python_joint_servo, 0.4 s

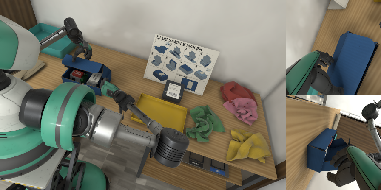R joints -35 82 7 131 30 5 -45, 439 -202 124, 92 10 -39, -10 99 2, 22, tips 15 29 124, 21 65 125, 4 65 125, -13 66 122, -27 68 109. L joints 67 6 -49 86 35 -106 15, 526 -6 193, -16 33 -93, -81 50 32, 76, tips 15 -1 124, 21 -93 125, 4 -92 125, -12 -93 122, -27 -91 108. Torso joints 254. Base. Camera -229 -397 854, 67 1 -75, 17 -98 14
right.servo_j([-0.615, 1.425, 0.119, 2.281, 0.527, 0.084, -0.789])
right.gripper.move(0.022)
right.move_thumb(0.015, 0.029, 0.124)
right.move_index(0.021, 0.065, 0.125)
right.move_middle(0.004, 0.065, 0.125)
right.move_ring(-0.013, 0.066, 0.122)
right.move_little(-0.027, 0.068, 0.109)
left.servo_j([1.165, 0.113, -0.858, 1.504, 0.615, -1.845, 0.254])
left.gripper.move(0.076)
left.move_thumb(0.015, -0.001, 0.124)
left.move_index(0.021, -0.093, 0.125)
left.move_middle(0.004, -0.092, 0.125)
left.move_ring(-0.012, -0.093, 0.122)
left.move_little(-0.027, -0.091, 0.108)
torso.move(0.254)
base.move(0.000, 0.000, 0.000)

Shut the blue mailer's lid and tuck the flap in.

right.servo_j([-1.112, 1.377, 0.624, 2.256, 0.294, 0.188, -0.505])
right.move_thumb(0.015, 0.028, 0.124)
right.move_ring(-0.013, 0.065, 0.122)
right.move_little(-0.028, 0.068, 0.109)
left.servo_j([1.165, 0.153, -0.888, 1.539, 0.629, -1.799, 0.300])
left.gripper.move(0.031)
left.move_thumb(0.016, -0.032, 0.122)
left.move_index(0.021, -0.075, 0.125)
left.move_middle(0.004, -0.081, 0.124)
left.move_ring(-0.012, -0.087, 0.122)
left.move_little(-0.027, -0.089, 0.109)
